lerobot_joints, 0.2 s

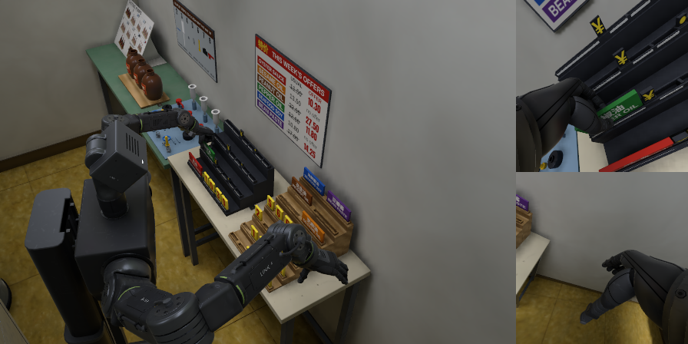R joints -29 134 41 109 98 -56 53, 528 -226 406, 0 0 -100, 100 0 0, 81, tips 13 -10 103, 18 89 104, 3 90 105, -11 90 102, -24 88 86. L joints 114 109 -129 75 103 -38 -15, 333 685 109, 4 -11 -99, -92 -40 1, 10, tips 12 -22 104, 13 -54 106, 5 -37 60, -8 -34 53, -18 -34 47. Torso joints 741. Base. Camera 251 -849 1344, 14 73 -67, 98 -19 0
{"right_j1.pos": -28.8, "right_j2.pos": 133.9, "right_j3.pos": 41.1, "right_j4.pos": 108.9, "right_j5.pos": 97.5, "right_j6.pos": -56.0, "right_j7.pos": 53.3, "right_grip.pos": 100, "right_thumb_x.pos": 12.5, "right_thumb_y.pos": -10.4, "right_thumb_z.pos": 103.3, "right_index_x.pos": 17.7, "right_index_y.pos": 89.0, "right_index_z.pos": 104.3, "right_middle_x.pos": 3.3, "right_middle_y.pos": 89.6, "right_middle_z.pos": 105.3, "right_ring_x.pos": -10.5, "right_ring_y.pos": 89.9, "right_ring_z.pos": 102.2, "right_little_x.pos": -23.7, "right_little_y.pos": 87.8, "right_little_z.pos": 85.8, "left_j1.pos": 113.8, "left_j2.pos": 108.8, "left_j3.pos": -128.6, "left_j4.pos": 74.7, "left_j5.pos": 103.0, "left_j6.pos": -37.7, "left_j7.pos": -14.8, "left_grip.pos": 13, "left_thumb_x.pos": 12.3, "left_thumb_y.pos": -22.3, "left_thumb_z.pos": 104.5, "left_index_x.pos": 13.2, "left_index_y.pos": -53.5, "left_index_z.pos": 105.8, "left_middle_x.pos": 5.4, "left_middle_y.pos": -36.6, "left_middle_z.pos": 59.7, "left_ring_x.pos": -8.4, "left_ring_y.pos": -34.4, "left_ring_z.pos": 53.2, "left_little_x.pos": -18.0, "left_little_y.pos": -33.8, "left_little_z.pos": 47.4, "t1.pos": 740.7, "forward.pos": 0.0, "left.pos": 0.0, "turn_left.pos": 0.0}

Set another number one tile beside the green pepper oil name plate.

{"right_j1.pos": -28.8, "right_j2.pos": 133.9, "right_j3.pos": 41.1, "right_j4.pos": 108.9, "right_j5.pos": 97.5, "right_j6.pos": -56.0, "right_j7.pos": 53.3, "right_grip.pos": 100, "right_thumb_x.pos": 12.5, "right_thumb_y.pos": -10.3, "right_thumb_z.pos": 103.3, "right_index_x.pos": 17.8, "right_index_y.pos": 89.0, "right_index_z.pos": 104.3, "right_middle_x.pos": 3.3, "right_middle_y.pos": 89.6, "right_middle_z.pos": 105.3, "right_ring_x.pos": -10.6, "right_ring_y.pos": 89.9, "right_ring_z.pos": 102.2, "right_little_x.pos": -23.7, "right_little_y.pos": 87.8, "right_little_z.pos": 85.8, "left_j1.pos": 113.8, "left_j2.pos": 108.8, "left_j3.pos": -128.5, "left_j4.pos": 74.8, "left_j5.pos": 103.0, "left_j6.pos": -37.7, "left_j7.pos": -14.7, "left_grip.pos": 14, "left_thumb_x.pos": 12.4, "left_thumb_y.pos": -22.5, "left_thumb_z.pos": 104.5, "left_index_x.pos": 12.8, "left_index_y.pos": -54.9, "left_index_z.pos": 105.8, "left_middle_x.pos": 5.4, "left_middle_y.pos": -36.6, "left_middle_z.pos": 61.6, "left_ring_x.pos": -8.4, "left_ring_y.pos": -34.4, "left_ring_z.pos": 54.8, "left_little_x.pos": -17.9, "left_little_y.pos": -33.8, "left_little_z.pos": 47.9, "t1.pos": 740.7, "forward.pos": -0.1, "left.pos": 0.1, "turn_left.pos": 0.0}
